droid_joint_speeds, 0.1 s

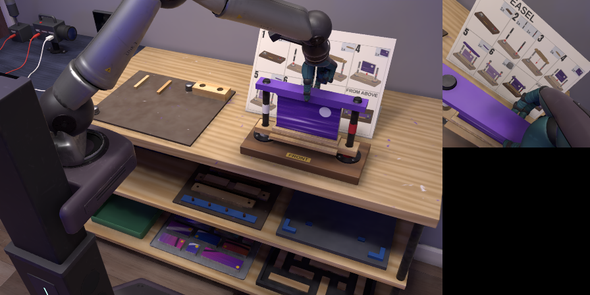R joints 54 45 6 70 24 48 -62, 503 -420 210, -14 1 -99, 99 -2 -14, 35, tips 15 22 124, 24 72 125, 6 72 125, -10 43 56, -22 42 51. Torso joints 757. Base. Camera -499 -653 847, 69 35 -63, 42 -91 -4

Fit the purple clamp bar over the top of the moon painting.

[0.00, 0.01, 0.00, -0.01, 0.00, -0.01, 0.00, 0.79, 0.000, 0.000, 0.000, 0.000, 0.000, 0.000, 0.000, 0.000, 0.000, 0.000, 0.000, 0.000, 0.000, 0.000, 0.000, 0.000, 0.000, 0.000, 0.00]
